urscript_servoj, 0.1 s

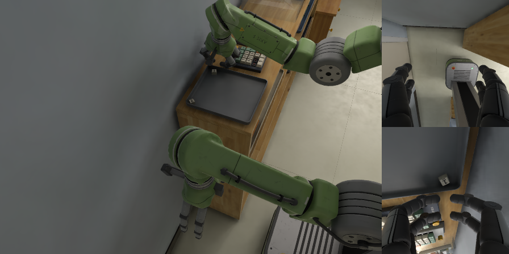R joints -2 13 20 78 116 126 134, 583 -260 37, 17 -32 -93, 98 -1 19, 16, tips 18 -16 131, 18 16 131, -18 16 130, -18 -16 130. L joints 7 -32 71 74 118 150 -159, 419 242 63, 0 0 -100, 0 -100 0, 126, tips 18 74 147, 18 -74 147, -18 -74 147, -18 74 147. Torso joints 760. Base. Camera 284 452 749, 31 -48 -82, -90 -43 -9
servoj([-0.0370, 0.2303, 0.3539, 1.3674, 2.0242, 2.2073, 2.3416]) # right
rq_move(222) # right
set_thumb([0.018, -0.016, 0.131]) # right
set_index([0.018, 0.016, 0.131]) # right
set_middle([-0.018, 0.016, 0.130]) # right
set_ring([-0.018, -0.016, 0.130]) # right
servoj([0.1304, -0.5529, 1.2371, 1.2989, 2.0587, 2.6215, -2.7835]) # left
rq_move(0) # left
set_thumb([0.018, 0.074, 0.147]) # left
set_index([0.018, -0.074, 0.147]) # left
set_middle([-0.018, -0.074, 0.147]) # left
set_ring([-0.018, 0.074, 0.147]) # left
set_torso([0.760])
set_base([0.000, 0.000, 0.0000])

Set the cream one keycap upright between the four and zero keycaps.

servoj([-0.0708, 0.2430, 0.3158, 1.3658, 2.0641, 2.1375, 2.4354]) # right
set_index([0.018, 0.016, 0.130]) # right
set_ring([-0.018, -0.017, 0.130]) # right
